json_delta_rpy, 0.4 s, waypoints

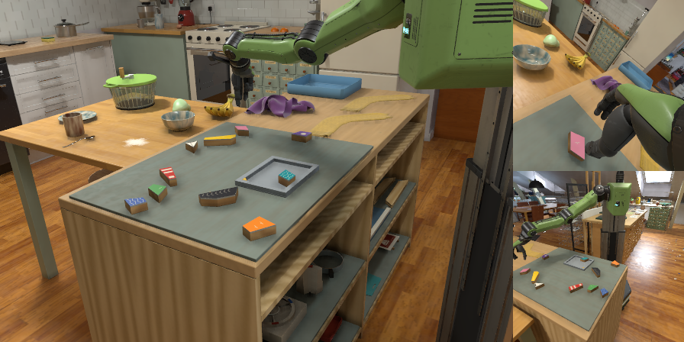R 460 -718 135, 5 -2 -100, -20 -98 1, 50, tips 15 14 125, 24 79 125, 6 80 125, -10 40 66. Base. Camera 370 760 516, 3 -91 -40, -100 -1 -3

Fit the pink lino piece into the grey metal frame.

{"arm": {"position": {"x": 1.9, "y": -0.3, "z": -71.7}, "rotation": {"roll": 0.4, "pitch": -0.5, "yaw": 0.4}, "thumb": {"thumb_x": 0.2, "thumb_y": -0.5, "thumb_z": 0.0}, "index": {"index_x": 0.0, "index_y": 0.2, "index_z": 0.0}, "middle": {"middle_x": -0.1, "middle_y": -0.7, "middle_z": 0.0}, "ring": {"ring_x": 0.0, "ring_y": 0.0, "ring_z": 0.1}}, "base": {"forward": -0.1, "left": 0.0, "turn_left": 0.0}}
